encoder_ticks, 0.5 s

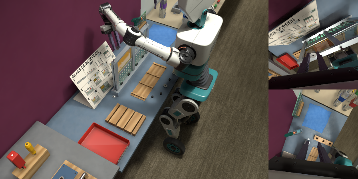R joints 119 53 -93 95 -70 108 -60, 440 -291 1118, 0 0 -100, -97 -25 0, 39. L joints 114 18 -113 53 121 -112 12, 510 210 1071, -32 13 -94, -35 -94 -1, 29. Torso joints 354. Base. Camera -197 1227 2108, 31 -56 -77, -87 -48 -1
3406,2653,987,3132,1253,3280,1368,39,3345,2249,762,2655,3421,773,2180,29,354,0,0,2048

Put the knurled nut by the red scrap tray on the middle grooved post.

3406,2653,987,3131,1254,3281,1368,39,3397,2151,812,2625,3555,748,2484,19,353,0,0,2048
